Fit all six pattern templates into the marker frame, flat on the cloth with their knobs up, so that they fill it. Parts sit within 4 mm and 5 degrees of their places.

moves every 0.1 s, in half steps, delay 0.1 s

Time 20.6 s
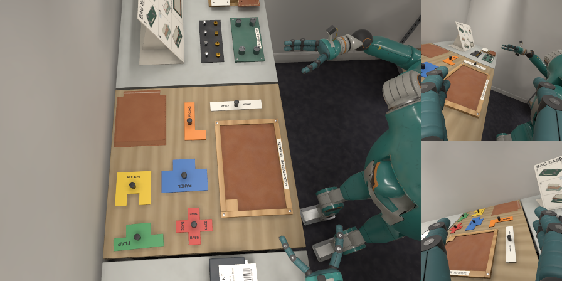C565 R579726434404508472475529593126t500425646i512574647m488574647e705747443 L575725286484506599593468517126t500575645i512426647m488426647e641770234

hold
B500499502
B501495507
B503490514
B504485521
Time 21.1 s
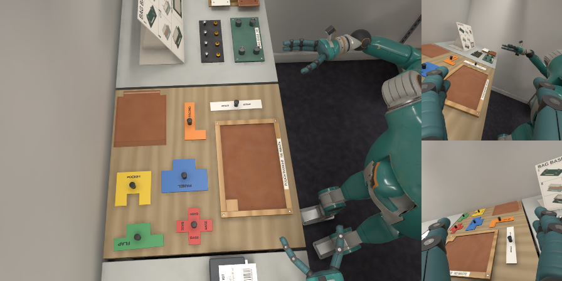C565 R577726434405508471474528592126t500425646i512574647m488574647e704747444 L576725285483506598593469518126t500575645i512426647m488426647e641770234

B505480527
B506476533
B507473538
B509469543
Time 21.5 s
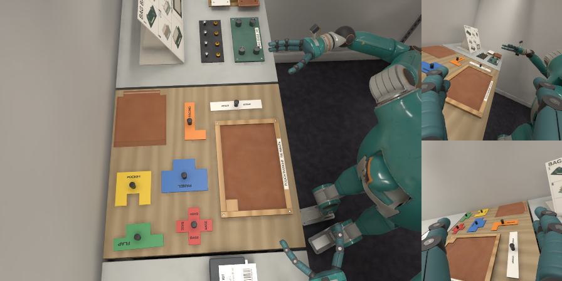C565 R564726433407508463466529590126t500425646i512574647m488574647e691747453 L575725284475506596591469526126t500575645i512426647m488426647e645770238

B510467546
B510465549
B510464552
B510463552
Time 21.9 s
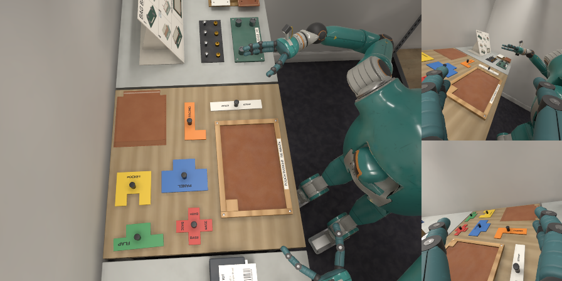C565 R543726428414508450454529584126t500425646i512574647m488574647e667747466 L575725283461506592587468539126t500575645i512426647m488426647e650770247

B511463552
B511464551
B510465549
B509467547
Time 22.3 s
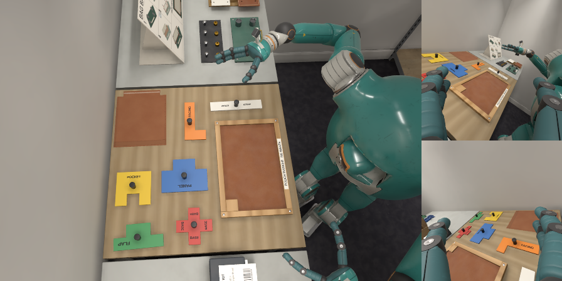C565 R521726420422508437442529576126t500425646i512574647m488574647e638747476 L575725281447506585580468552126t500575645i512426647m488426647e655770257

B508470542
B507473538
B506477533
B505481527
